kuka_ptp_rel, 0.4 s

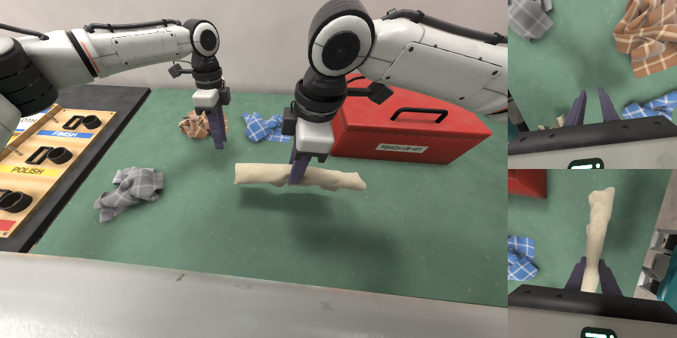R joints 91 25 -80 110 94 -100 -4, 383 -61 934, 0 0 -100, -100 2 0, 31. L joints 94 26 -99 71 105 -90 -46, 519 148 873, -17 -5 -98, 98 -1 -17, 30. Torso joints 310. Base. Head 6 54. Camera 142 7 1269, 58 6 -81, 10 -99 0

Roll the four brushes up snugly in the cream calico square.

R: GRIP(30.4)
L: GRIP(30.2)
